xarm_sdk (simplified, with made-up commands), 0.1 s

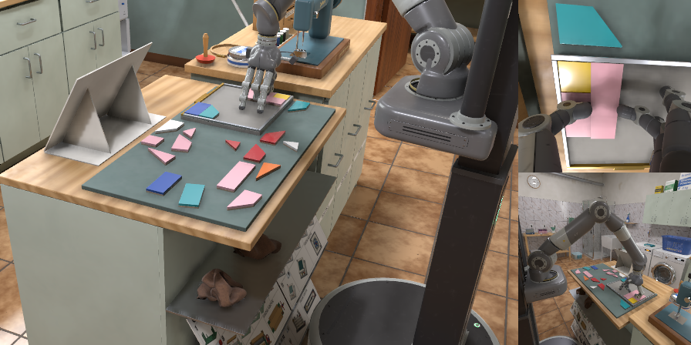R 615 -138 39, 0 4 -100, -13 99 4, 38, tips 0 -32 158, 30 100 174, 0 30 160, -30 100 174. Base. Camera -215 1496 756, 40 -78 -48, -88 -48 5
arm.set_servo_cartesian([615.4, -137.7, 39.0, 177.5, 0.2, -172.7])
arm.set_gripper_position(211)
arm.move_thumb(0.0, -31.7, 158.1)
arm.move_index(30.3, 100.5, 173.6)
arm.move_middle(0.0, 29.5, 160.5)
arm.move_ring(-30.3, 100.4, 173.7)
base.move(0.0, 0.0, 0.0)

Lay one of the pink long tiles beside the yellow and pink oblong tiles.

arm.set_servo_cartesian([614.6, -137.8, 38.9, 177.5, 0.2, -172.7])
arm.set_gripper_position(209)
arm.move_thumb(0.0, -32.2, 158.1)
arm.move_index(30.3, 100.9, 173.5)
arm.move_middle(0.0, 30.5, 161.0)
arm.move_ring(-30.3, 100.1, 173.8)
base.move(0.1, 0.0, 0.0)
